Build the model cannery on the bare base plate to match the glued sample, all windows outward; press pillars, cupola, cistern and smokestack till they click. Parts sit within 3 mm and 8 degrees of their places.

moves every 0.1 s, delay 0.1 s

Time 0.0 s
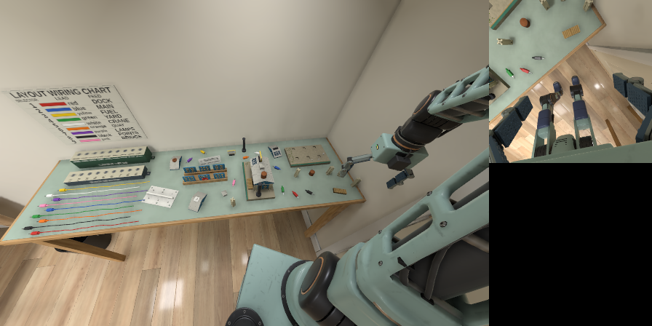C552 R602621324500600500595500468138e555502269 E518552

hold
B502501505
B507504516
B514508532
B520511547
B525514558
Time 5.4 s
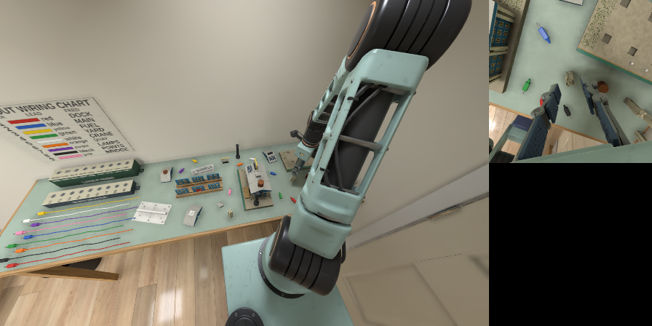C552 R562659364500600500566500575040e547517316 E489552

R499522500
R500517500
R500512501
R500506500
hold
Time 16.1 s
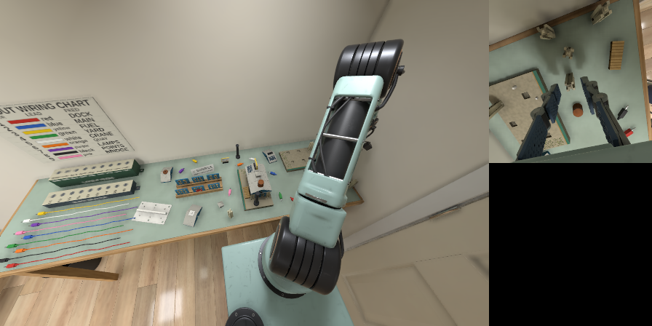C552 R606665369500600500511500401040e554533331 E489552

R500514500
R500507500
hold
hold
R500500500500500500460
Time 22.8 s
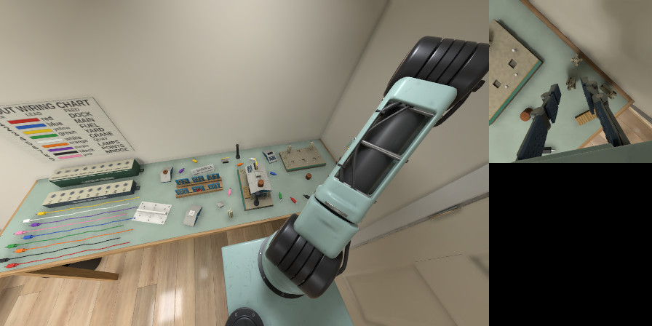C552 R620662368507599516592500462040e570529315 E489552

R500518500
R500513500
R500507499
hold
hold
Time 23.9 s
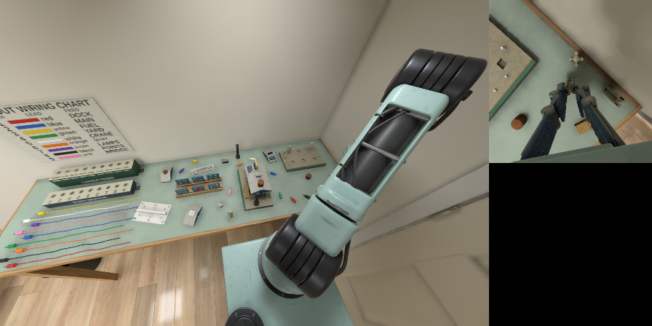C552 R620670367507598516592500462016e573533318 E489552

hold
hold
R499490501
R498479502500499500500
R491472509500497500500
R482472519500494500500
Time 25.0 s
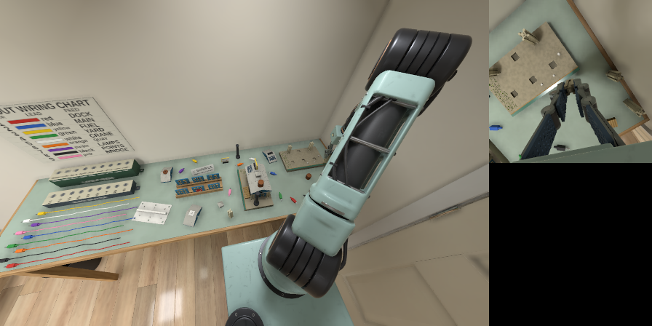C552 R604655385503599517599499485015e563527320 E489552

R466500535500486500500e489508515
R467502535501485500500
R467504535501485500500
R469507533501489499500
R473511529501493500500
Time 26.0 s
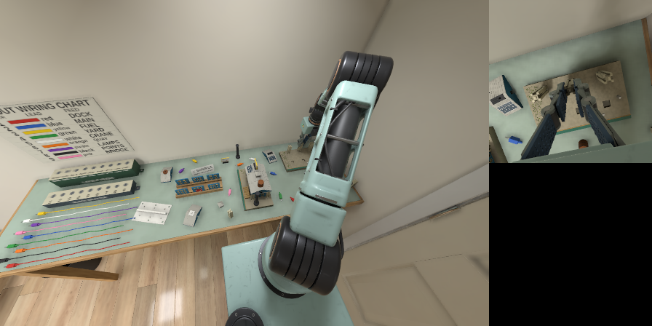C552 R580662412498598518599498517015e554539335 E489552

hold
R501504499
R501507499499499500500
R500507500
R500505500
R500505500
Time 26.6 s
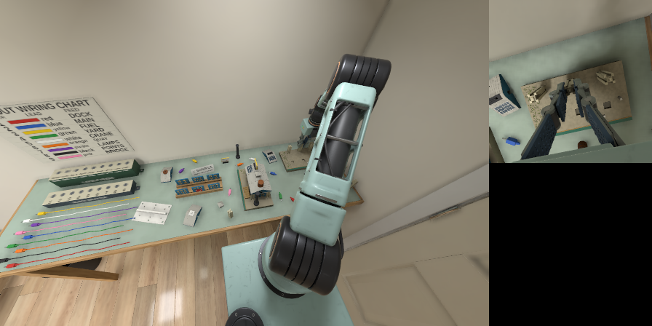C552 R580665412498599517598499518015e555541336 E489552

R500506499
R500504500
hold
hold
R500500500500500500514
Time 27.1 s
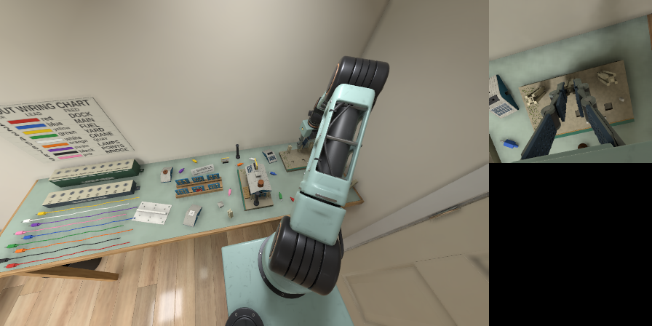C552 R580666411498598517598499518015e555542336 E489552

R500500500500500500512
hold
hold
R500498500
R500489500
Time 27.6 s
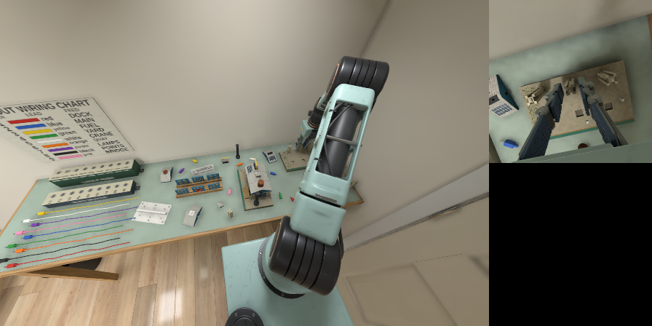C552 R580666411498598517598499518028e555542336 E489552

R501479499
R503473496500501500500
R508474490500503500512
R521481477501511500500
R532489464502520500500
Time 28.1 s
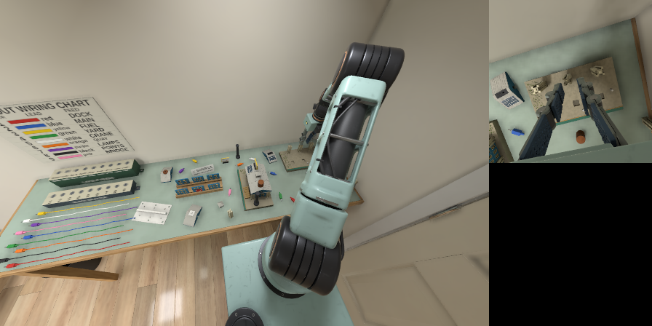C552 R582655408499598518599498514029e554535332 E489552

R538495459503529501500
R538498459504535500500
R537500459504537499500
R537500459504538499500
R538501459503538498500
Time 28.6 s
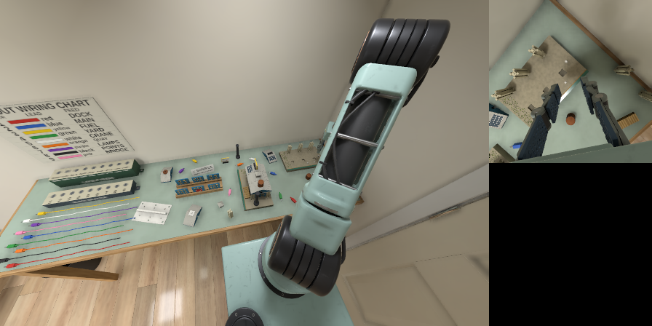C552 R603653385512597522589499454039e554524322 E489552

R537501459502537498500
R537501459502537497500
R538501458502536496500
R536503459501530497500
R534505463501523497500
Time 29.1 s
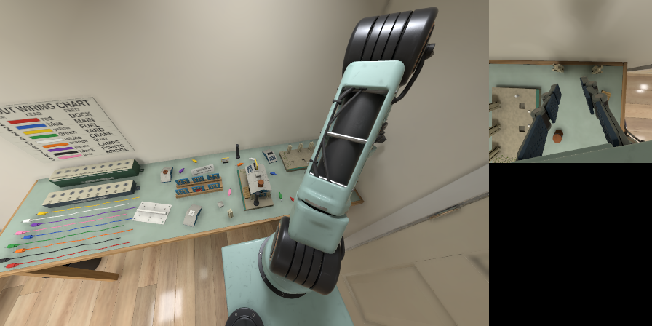C552 R623653362530595513539500408039e550523322 E489552

R524509473500513498500
R513511485
R505508495
hold
hold
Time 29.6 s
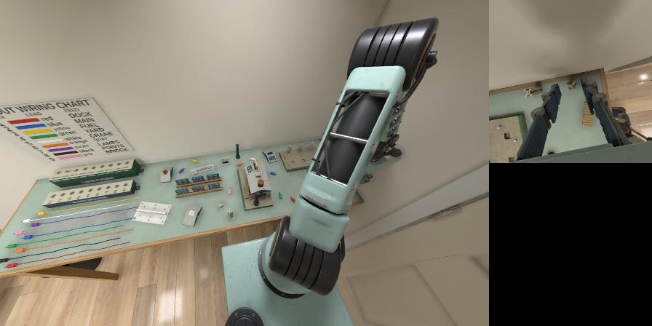C552 R631657352533594508524500403039e554526323 E489552

hold
R500509500500502500500
R500519500500503500500
R500524500500502500500
R500523500
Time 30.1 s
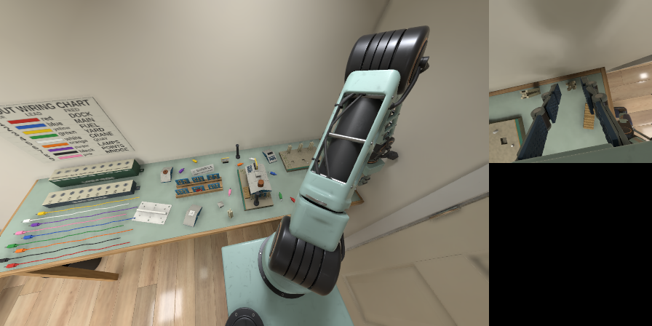C552 R631662352533594507521500402039e555528325 E489552

R500519500
R500513500
R500506500
hold
hold
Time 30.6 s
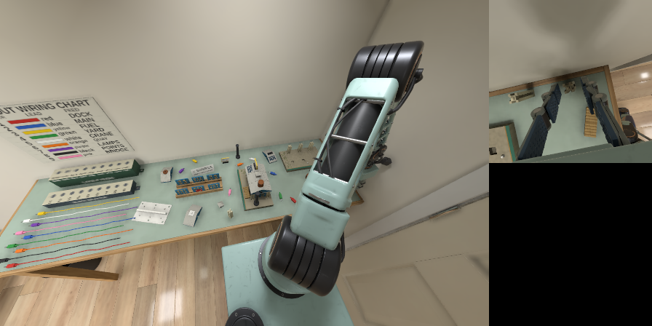C552 R632670352533594507521500402039e559533328 E489552

R500500500500500500460
hold
hold
hold
hold
hold
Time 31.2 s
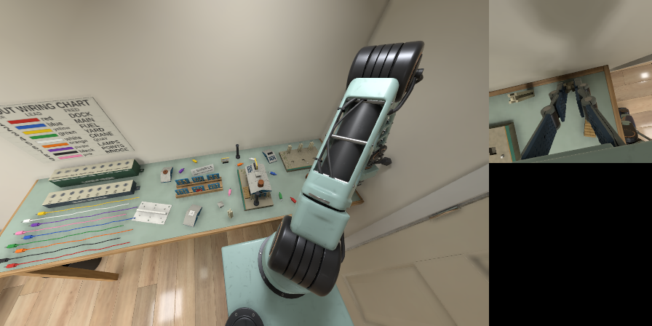C552 R632670352533594507521500402016e559533328 E489552

hold
hold
R499488501
R496477502
R484470509
R469471517
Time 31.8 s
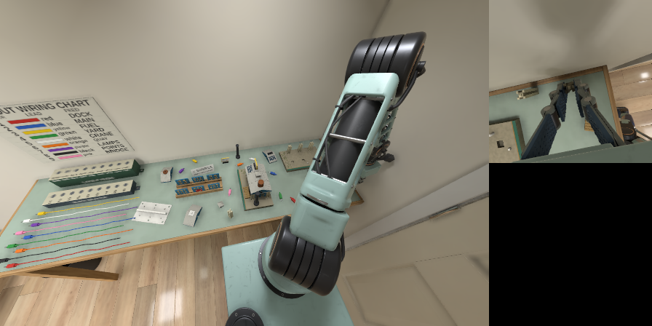C552 R630663353533594508521500402015e557530327 E489552

R456478525499501500500
R448488529
R446495531499501500500
R445499531499501500500
R446500531499501500500
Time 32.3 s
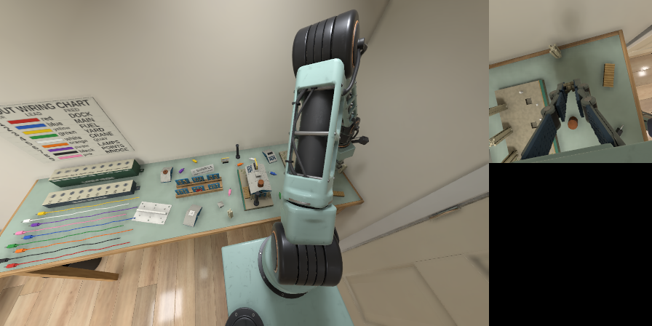C552 R605655368533594506520500402015e532525330 E489552

R445501531499501500500
R444502531
R446504530500501500500
R451507528
R458512524
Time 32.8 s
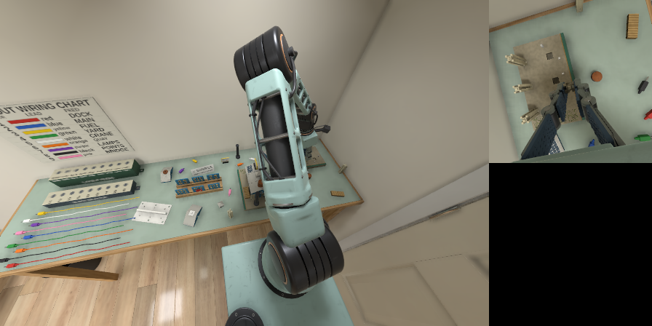C552 R575656385534594505518499402015e507532334 E489552

R473516515500500501500
R487516507
R496510502
hold
hold
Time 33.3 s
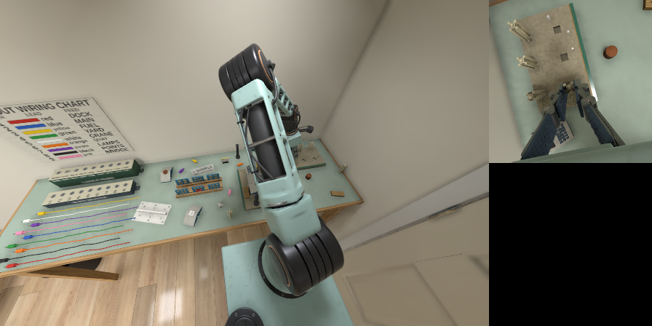C552 R565662391533594505518498402015e499539336 E489552

hold
R500504501499500499500
R500506501
R500506501
R500505501
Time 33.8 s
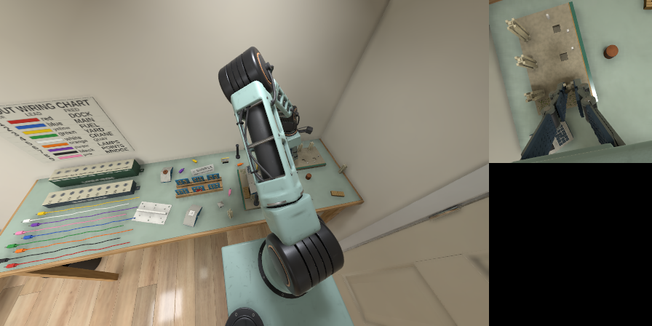C552 R565664391534594504518497402015e498540337 E489552

R500505500
R500506500
R500504500
hold
hold
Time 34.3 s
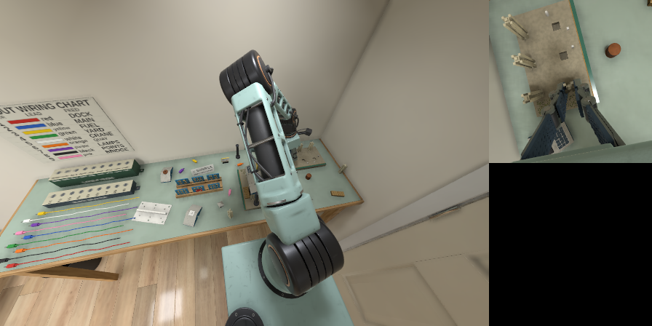C552 R565666392534594504518498402015e498542339 E489552

R500500500500500500514
R500500500500500500512
hold
hold
R500498500
R500489500
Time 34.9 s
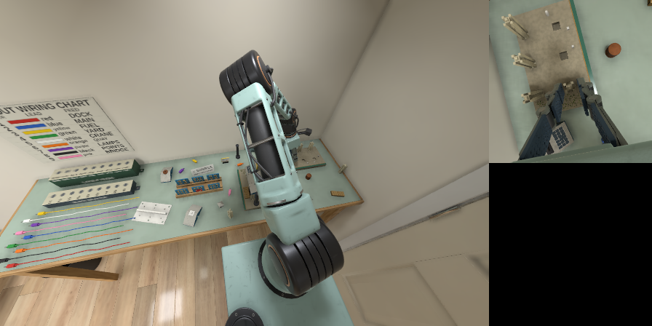C552 R565666392534594504518498402027e498542339 E489552

R500480500
R502474499e497488490
R507474498500500500512
R523480495
R542487490
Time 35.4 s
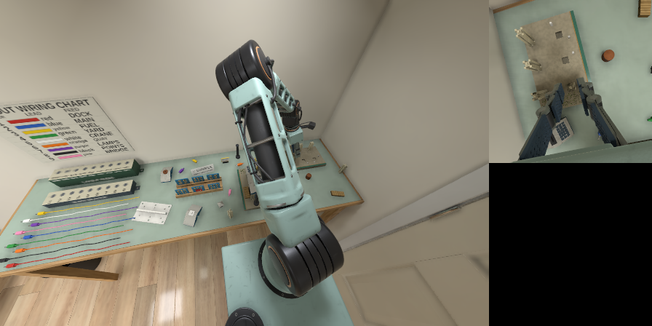C552 R566656391534594504518498402028e498536334 E489552

R553494488500501500500
R558498487
R559500487501501500500
R559500486
R560501486501501500500
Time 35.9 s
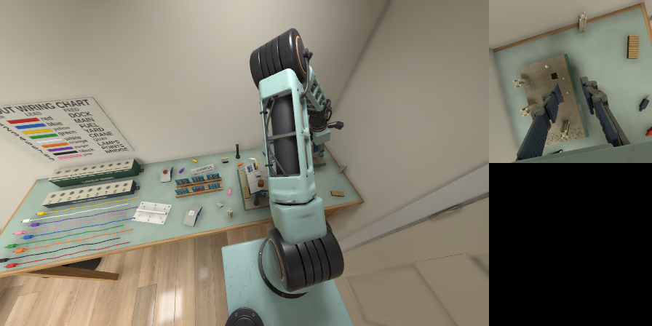C552 R594652384534594504517498401040e517533336 E489552

R558502486
R553503488501500500500
R545505490
R531508493
R516510496501501499500
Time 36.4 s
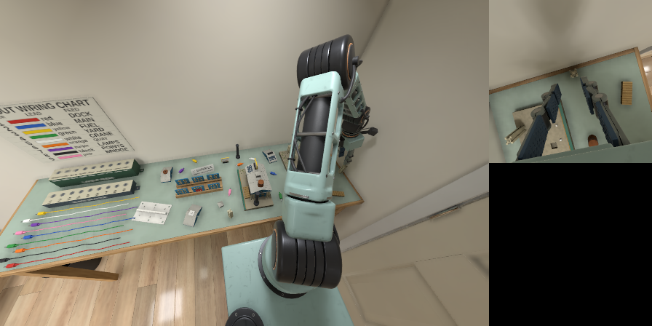C552 R623654377533594505516499401040e539535337 E489552

R505507499
hold
hold
hold
R501509500500501500500
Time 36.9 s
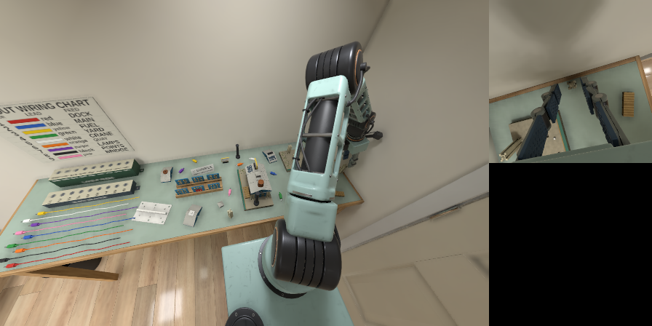C552 R628657376534594505515500401040e543537338 E489552

R501518500500502500500
R501523500500502500500
R500523500
R500518500
R500513500
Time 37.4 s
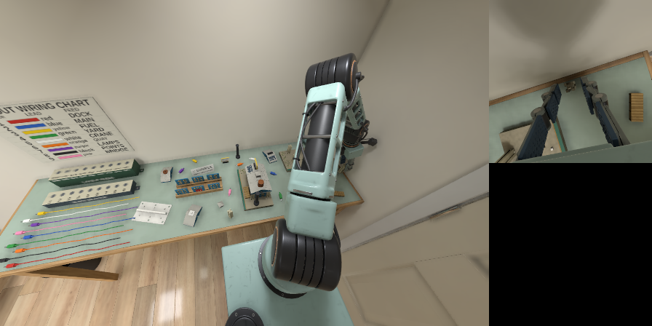C552 R628667376534594504512500401040e545543341 E489552

R500506500
hold
hold
R500500500500500500460
hold
hold
